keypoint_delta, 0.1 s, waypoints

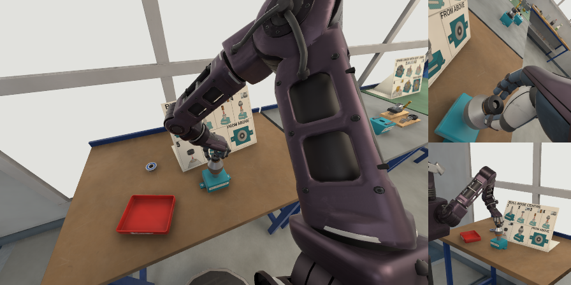R 5 366 334, 0 100 0, 96 0 27, 34, tips 13 16 105, 20 62 105, 5 63 105, -8 34 55, -18 33 50. Base. Camera 526, 0 67 74, 100 0 0

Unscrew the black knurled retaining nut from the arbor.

R500500500505499502496499499t500504500i500497500m500496500r500500499l500500500 B500500500
